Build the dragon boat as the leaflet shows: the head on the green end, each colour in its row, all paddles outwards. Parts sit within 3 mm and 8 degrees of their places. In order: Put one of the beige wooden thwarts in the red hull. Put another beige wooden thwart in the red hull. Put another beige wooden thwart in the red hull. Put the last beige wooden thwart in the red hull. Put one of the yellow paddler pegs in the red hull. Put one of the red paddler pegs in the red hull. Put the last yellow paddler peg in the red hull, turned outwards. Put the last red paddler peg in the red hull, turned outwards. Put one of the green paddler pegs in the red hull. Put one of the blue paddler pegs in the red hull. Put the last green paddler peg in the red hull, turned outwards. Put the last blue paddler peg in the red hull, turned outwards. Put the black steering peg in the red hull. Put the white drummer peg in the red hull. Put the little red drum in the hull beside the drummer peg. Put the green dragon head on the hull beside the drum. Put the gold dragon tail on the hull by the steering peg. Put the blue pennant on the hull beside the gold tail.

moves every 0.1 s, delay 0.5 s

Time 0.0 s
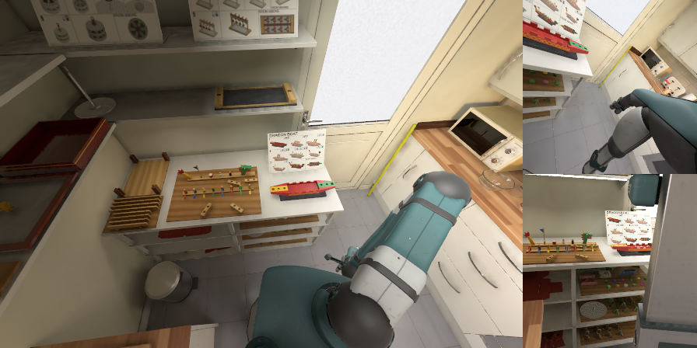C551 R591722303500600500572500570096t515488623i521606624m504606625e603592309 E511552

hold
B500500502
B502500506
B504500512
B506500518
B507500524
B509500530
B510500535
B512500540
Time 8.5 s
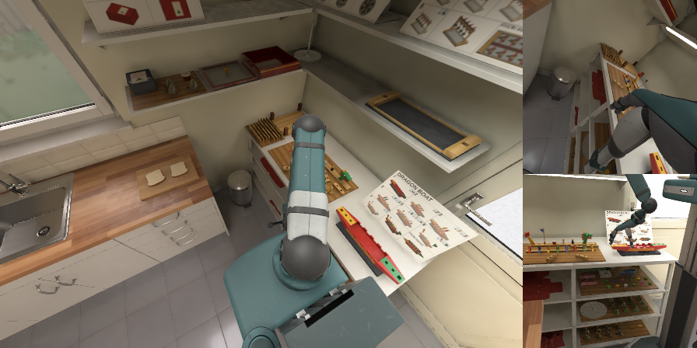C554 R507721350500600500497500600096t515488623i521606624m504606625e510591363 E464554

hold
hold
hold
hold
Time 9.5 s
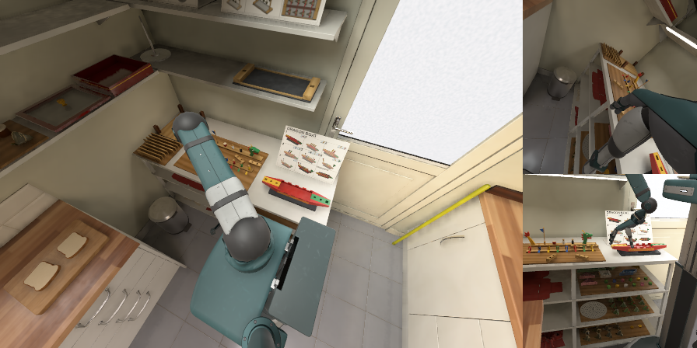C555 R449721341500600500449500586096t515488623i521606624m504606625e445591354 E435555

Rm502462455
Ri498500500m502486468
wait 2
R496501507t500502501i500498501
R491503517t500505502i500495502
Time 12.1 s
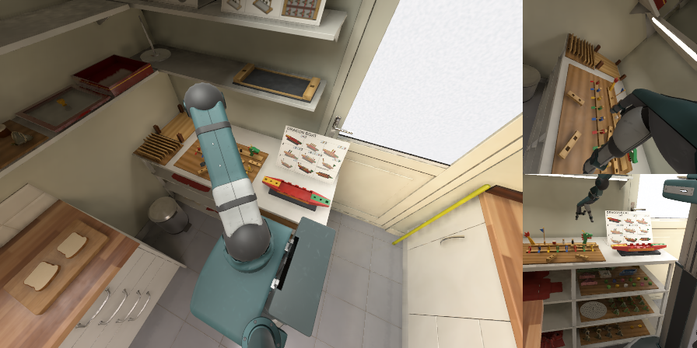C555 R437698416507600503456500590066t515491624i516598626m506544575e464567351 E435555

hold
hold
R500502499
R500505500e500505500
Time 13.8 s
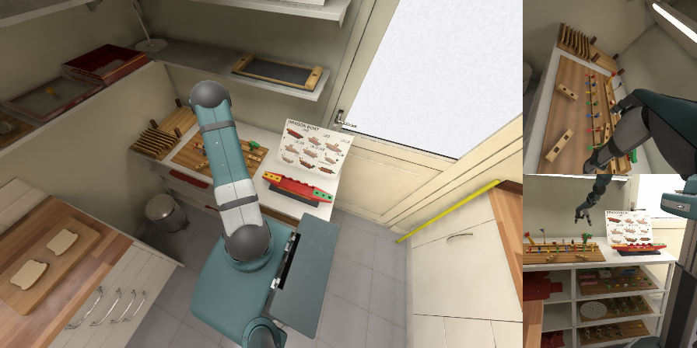C555 R440694423508600503458501591066t515491624i516599626m506544575e466568352 E435555

R500520500e500521500
R500521500e500521500
R500521500e500521500
R500521500e500521500
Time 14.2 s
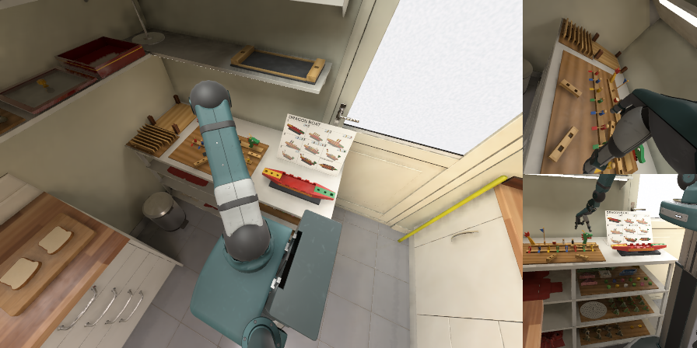C555 R440694423508600503458501591066t515491624i516599626m506544575e466568352 E435555

R500521500e500521500
R500520500e500520500
R500519500e500520500
R500519500e500520500
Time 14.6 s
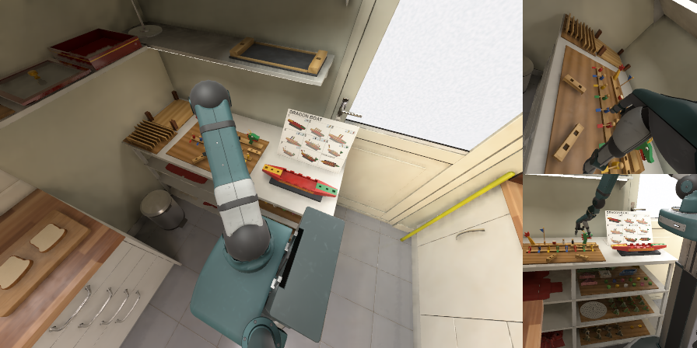C555 R440694423508600503458501591066t515491624i516599626m506544575e466568352 E435555

R500520500e500520500
R500520500e500520500
R500520500e500520500
R500519500e500519499
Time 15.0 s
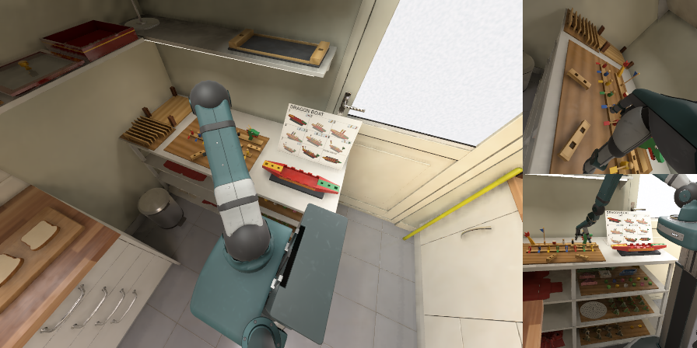C555 R440694423508600503458501591066t515491624i516599626m506544575e466568352 E435555

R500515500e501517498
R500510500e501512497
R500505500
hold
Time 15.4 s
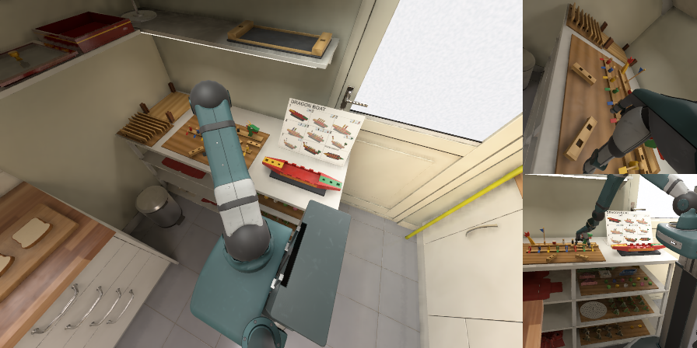C555 R440694423508600503458501591066t515491624i516599626m506544575e466568352 E435555

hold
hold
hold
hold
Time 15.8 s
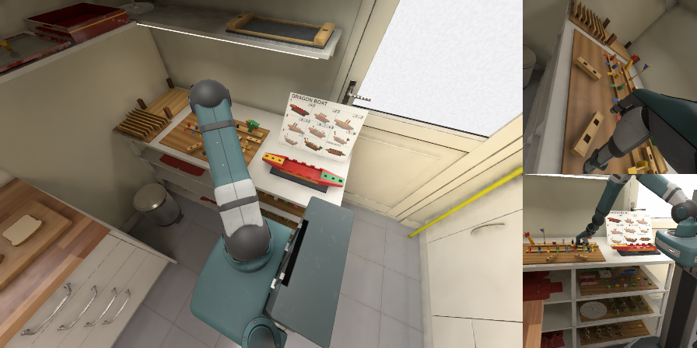C555 R440692423508600503458501591066t515491624i516599626m506544575e466565351 E435555

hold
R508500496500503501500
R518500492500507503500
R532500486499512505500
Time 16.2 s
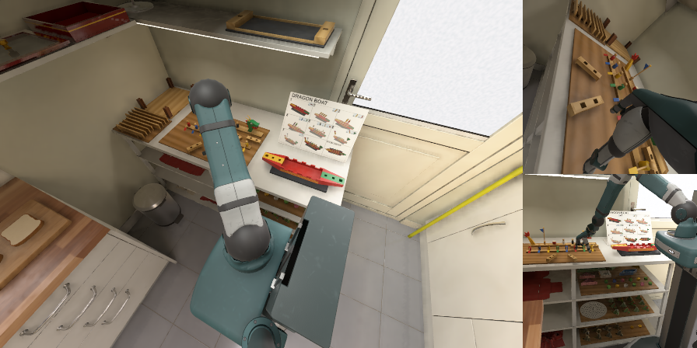C555 R440692423508600503458501591066t515491624i516599626m506544575e466566351 E435555

R544500482498517506500
R547501480498518507500
R546501481499518507500
R540501483499516506500
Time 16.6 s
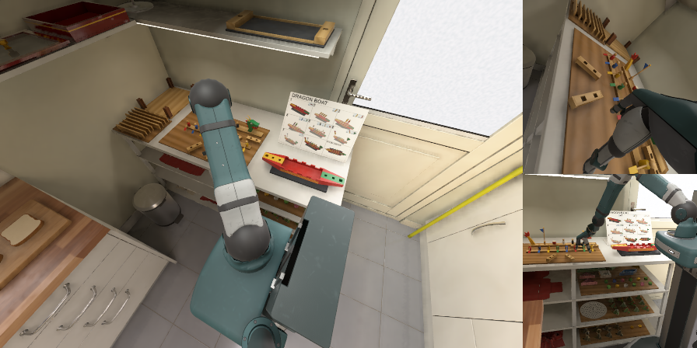C555 R442692422507600503461500592066t515491624i516599626m506544575e468564351 E435555

R532500487499513504500
R523501491499509503500
R514501495500505501500
R508500498500502500500
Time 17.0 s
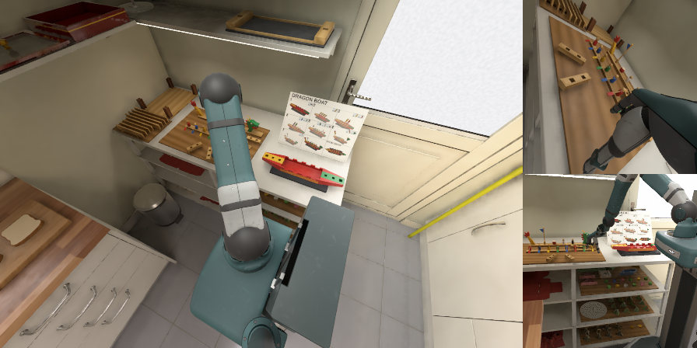C555 R459693414498600500485499599066t515491624i516599626m506544575e477560349 E435555

hold
hold
hold
B501500500
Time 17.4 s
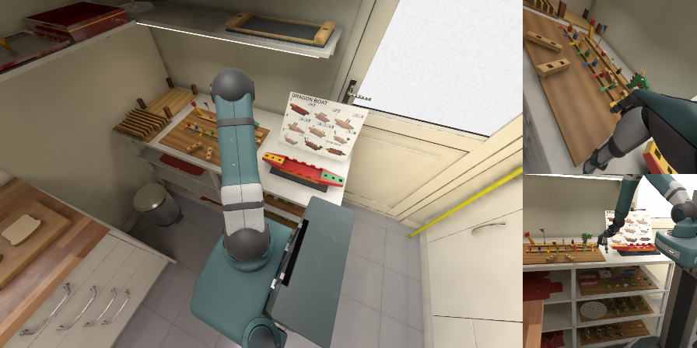C555 R471693408491600500502500600066t515491624i516599626m506544575e482558349 E435555

B508500500
B520500501
R498501501 B535500501
B547500502
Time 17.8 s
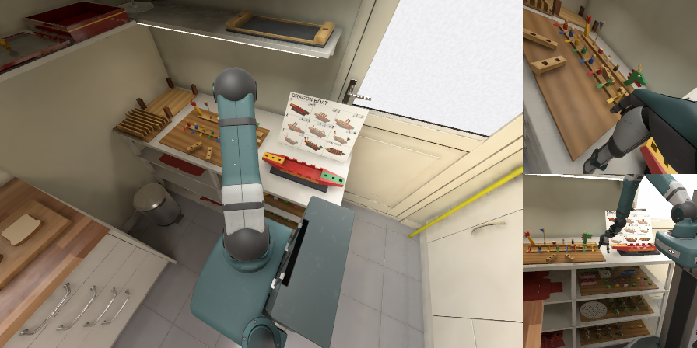C555 R472693408491600501503500600066t515491624i516599626m506544575e482558349 E435555

B555500502
B559500502
B559500502
B555500502
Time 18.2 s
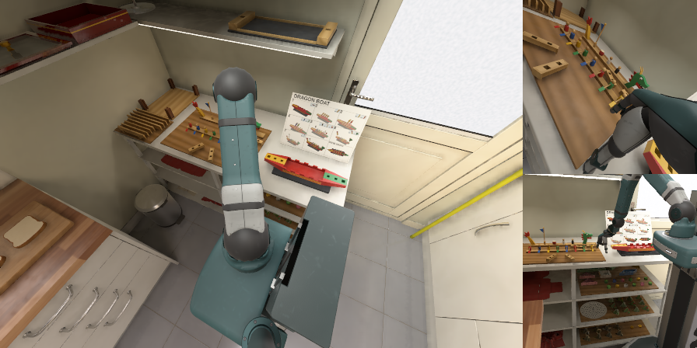C555 R472693408491600501503500600066t515491624i516599626m506544575e481558349 E435555

B548500501
B537500501
B523500501
hold
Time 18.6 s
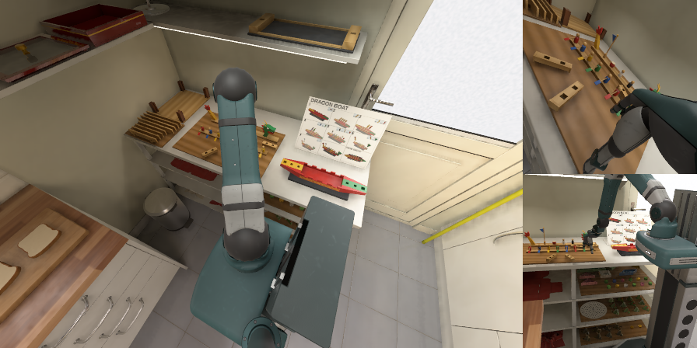C555 R472693408492600500503500600066t515491624i516599626m506544575e482558349 E435555

hold
B500500500
R495503502t500497499i500507498
R489508505500499500500
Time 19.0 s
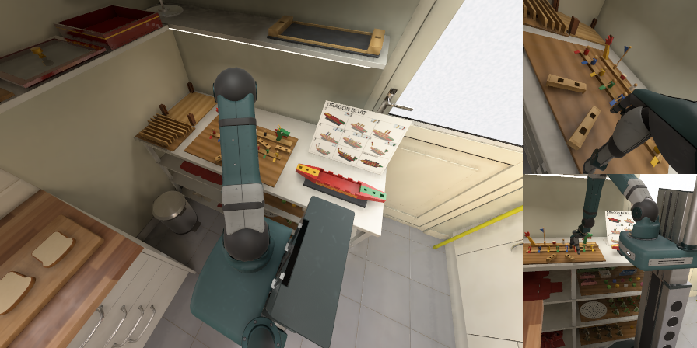C555 R473693408492600500503500600066t515491624i516599626m506544575e483558348 E435555

R486513506500498501500
R485517506
R489519504499499501500
R494517502
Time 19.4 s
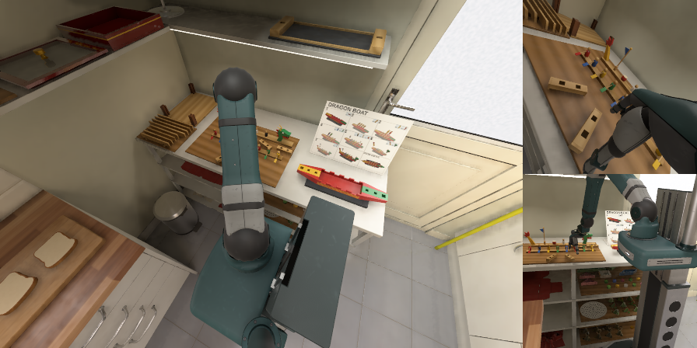C555 R472693409491600500503500600067t515490624i516600626m506544575e482559349 E435555

R498512500
R499508499
R499504500
hold
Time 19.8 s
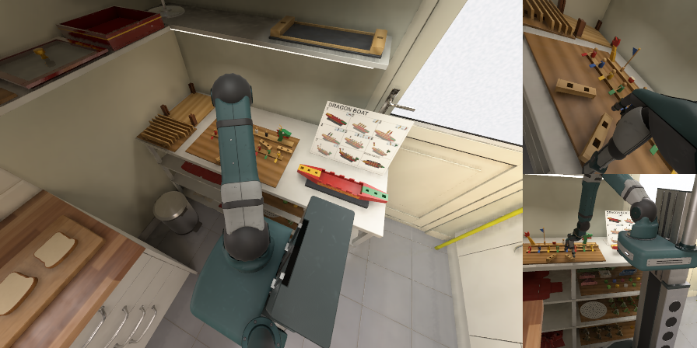C555 R466700411490600499501501600072t515488623i516605624m506544575e479565353 E435555

hold
R500500500
hold
hold
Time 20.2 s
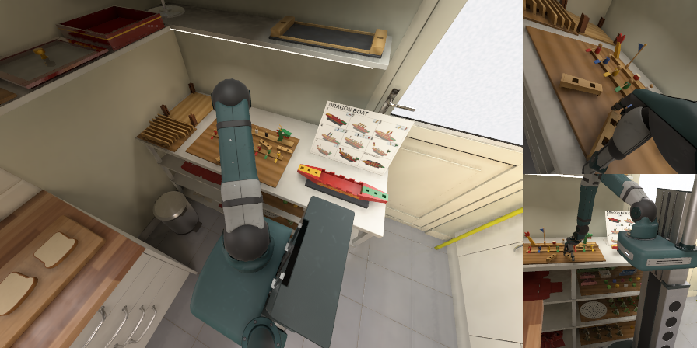C555 R466704411490599499500501600072t515488623i516605624m506544575e478568356 E435555

hold
R501491500
R502483500
R505477498501500499500
R508476497
R508482497500500499500
R507491496500500499500
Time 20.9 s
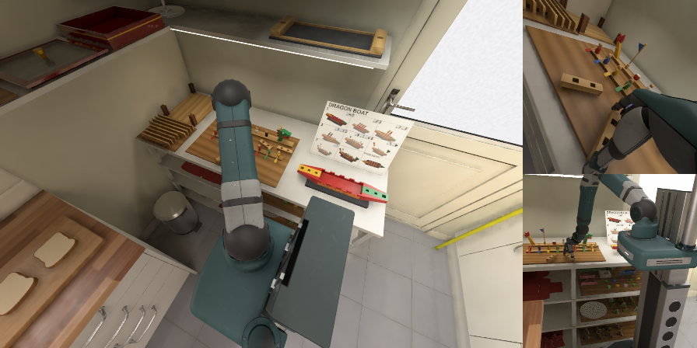C555 R466703411490599499500501600072t515488623i516605624m506544575e478567355 E435555

R504496498
hold
hold
hold
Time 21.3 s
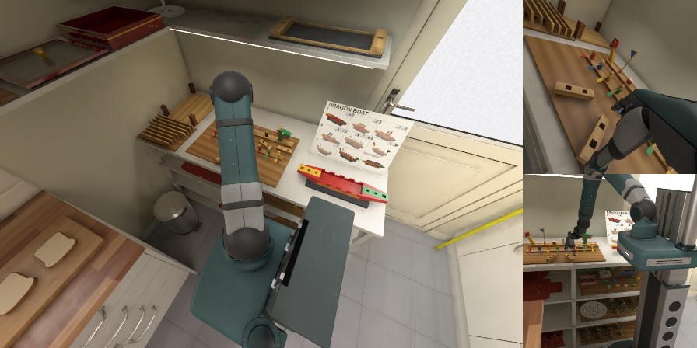C555 R468694410491600500500500600072t515488623i516605624m506544575e480559350 E435555

R499508500
R497516501
R497521502
R497521501500500501500
R498517500
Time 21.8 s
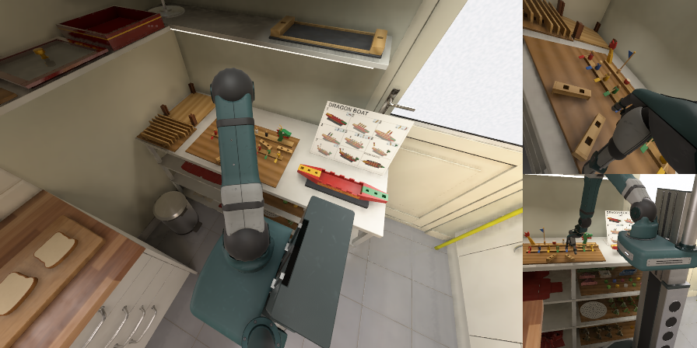C555 R469693410492600500501500600072t515488623i516605624m506544575e481558349 E435555

R499511500500500500500
hold
hold
hold
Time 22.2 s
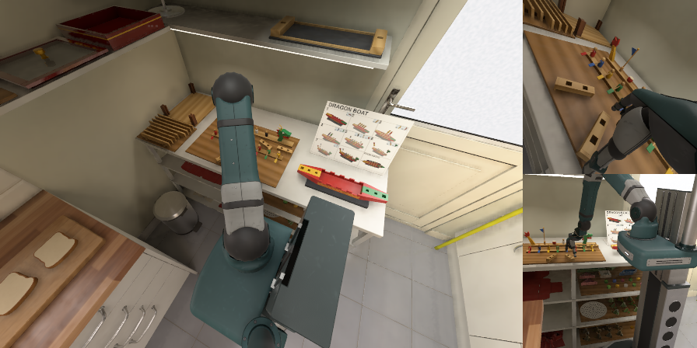C555 R469700410491600500500500600072t515488623i516605624m506544575e480565354 E435555

hold
hold
R499501500
R498501500
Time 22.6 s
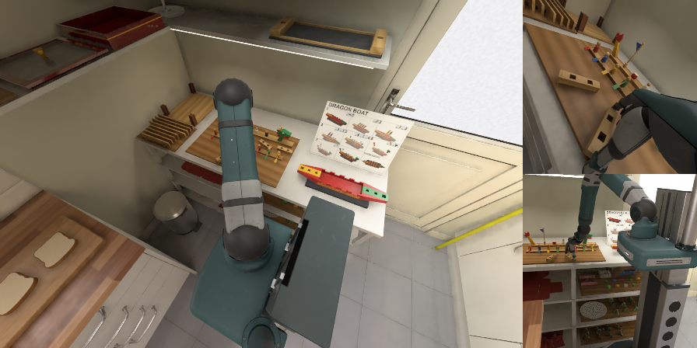C555 R468704410491600500500500600072t515488623i516605624m506544575e479567355 E435555

hold
R499500500
R500500500500500500500
hold
Rt500510501i499496501
hold
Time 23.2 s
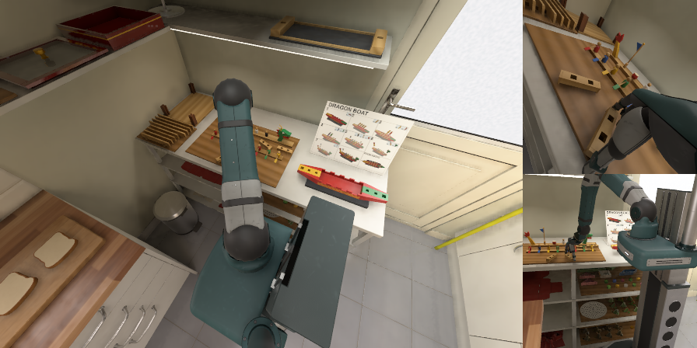C555 R468704410491600500500500600072t515488623i516605624m506544575e479568355 E435555

Rt500508501i500495501
Ri500494502
Rt500509502i500487503m500500498
Rt500517502i500481503m500500497
Rt501520502i501480503m500500497
Rt501521502m500500497
Ri501483503m500500497
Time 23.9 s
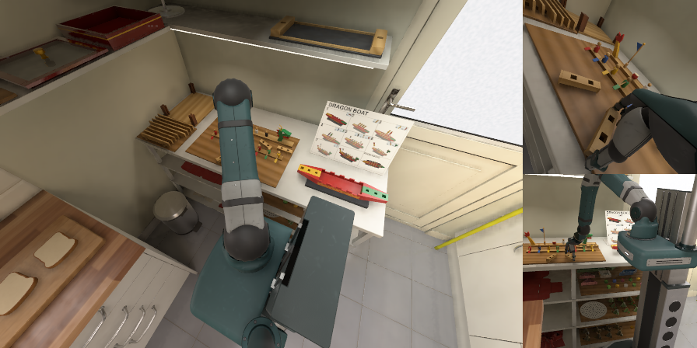C555 R468704410491600500500500600063t515495624i515602625m506544575e479568355 E435555

Rt500520502m500500497
hold
Rm500500497
hold
